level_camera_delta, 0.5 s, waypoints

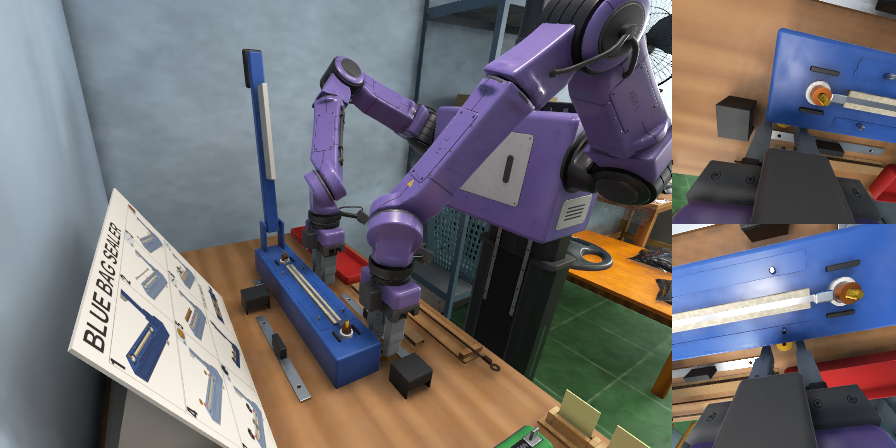R -16 391 665, 0 100 0, -49 0 87, 33. L 92 391 458, 0 100 0, -49 0 87, 33. Base. Camera 1231, 1 37 93, 100 -3 0

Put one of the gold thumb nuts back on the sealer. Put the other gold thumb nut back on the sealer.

R500526501500501500500 L500527501500500500500 B500500500
